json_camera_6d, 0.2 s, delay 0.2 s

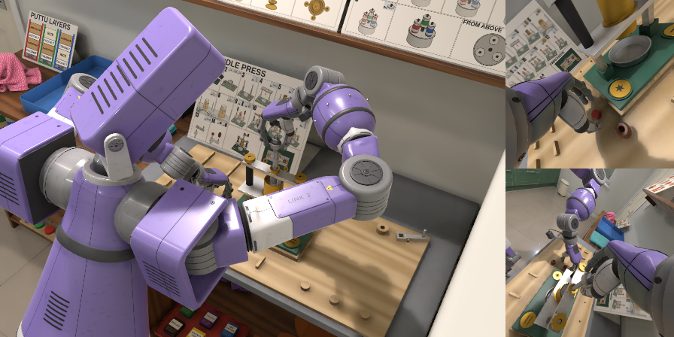R 57 -64 1290, 0 75 66, -85 -35 39, 29, tips 15 25 124, 24 69 125, 6 69 125, -10 40 66. L -103 97 1496, 0 76 65, -74 44 -51, 45, tips 15 -17 124, 24 -76 125, 6 -77 125, -10 -40 66. Base. Camera 1100, 1 -76 -65
{"right": {"position": [0.057, -0.064, 1.290], "rotation": [-0.523, 0.559, -0.644, -0.852, -0.347, 0.392], "gripper": 0.029, "thumb": [0.015, 0.025, 0.124], "index": [0.024, 0.069, 0.125], "middle": [0.006, 0.069, 0.125], "ring": [-0.010, 0.040, 0.066]}, "left": {"position": [-0.103, 0.097, 1.496], "rotation": [0.672, 0.482, -0.562, -0.740, 0.436, -0.512], "gripper": 0.045, "thumb": [0.015, -0.017, 0.124], "index": [0.024, -0.076, 0.125], "middle": [0.006, -0.077, 0.125], "ring": [-0.010, -0.040, 0.066]}, "base": [0.000, 0.000, 0.000]}

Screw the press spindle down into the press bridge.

{"right": {"position": [0.056, -0.064, 1.290], "rotation": [-0.531, 0.549, -0.646, -0.847, -0.347, 0.402], "gripper": 0.020, "thumb": [0.015, 0.030, 0.124], "index": [0.024, 0.065, 0.125], "middle": [0.006, 0.064, 0.125], "ring": [-0.010, 0.040, 0.065]}, "left": {"position": [-0.103, 0.097, 1.496], "rotation": [0.672, 0.482, -0.562, -0.741, 0.435, -0.512], "gripper": 0.044, "thumb": [0.016, -0.016, 0.124], "index": [0.024, -0.075, 0.125], "middle": [0.006, -0.077, 0.126], "ring": [-0.010, -0.040, 0.066]}, "base": [0.000, 0.000, 0.000]}
